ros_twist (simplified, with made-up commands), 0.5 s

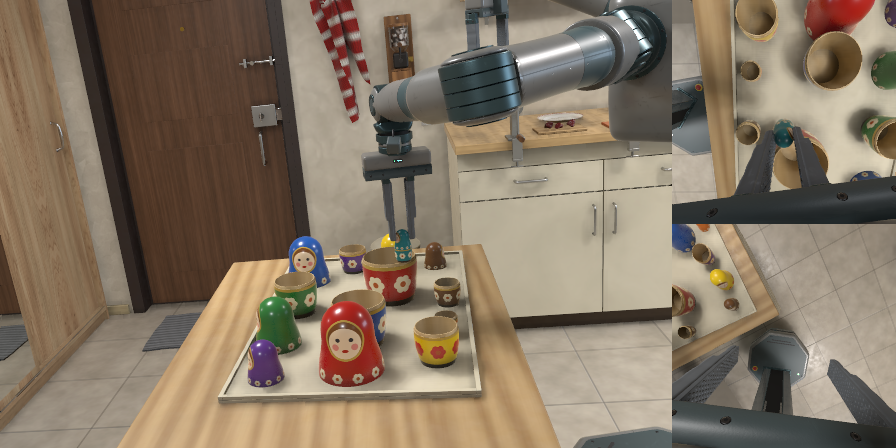R 442 12 1311, 0 0 -100, 0 -100 0, 128. L 392 494 1043, 1 0 -100, 72 69 0, 26. Base. Camera -365 1520 1461, 64 -71 -29, -76 -64 -11

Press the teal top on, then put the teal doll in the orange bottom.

right_twist: {linear: {x: 0.000, y: 0.000, z: 0.000}, angular: {x: 0.00, y: 0.00, z: 0.00}}
right_gripper: {position: 0.128}
left_twist: {linear: {x: -0.167, y: 0.056, z: -0.090}, angular: {x: 0.00, y: 0.00, z: 0.00}}
left_gripper: {position: 0.001}
cmd_vel: {linear: {x: 0.000, y: 0.000}, angular: {z: 0.000}}
